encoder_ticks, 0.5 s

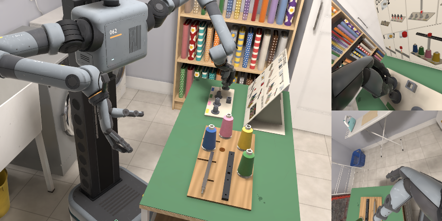R joints -44 84 38 133 -111 49 -40, 457 -287 292, 63 63 -45, 26 -72 -64, 96, tips 17 -13 122, 29 106 123, 6 107 125, -18 107 121. L joints 52 111 -93 116 -128 62 -54, 322 532 96, -1 -1 -100, -5 -100 1, 16, tips 17 -31 123, 25 -64 124, 6 -62 124, -14 -43 57. Torso joints 726. Base. Camera 1055 -880 916, -53 66 -54, 76 65 4
1544,3009,2485,3559,786,2607,1594,96,17,-13,122,29,106,123,6,107,125,-18,107,121,2637,3309,992,3365,587,2757,1436,16,17,-31,123,25,-64,124,6,-62,124,-14,-43,57,726,0,0,2048

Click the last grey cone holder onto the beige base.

1545,3011,2483,3557,786,2607,1596,96,17,-13,122,29,106,124,6,107,125,-18,107,121,2572,3380,949,3344,557,2623,1424,1,19,-44,119,24,-55,122,6,-57,121,-13,-43,57,726,0,0,2048
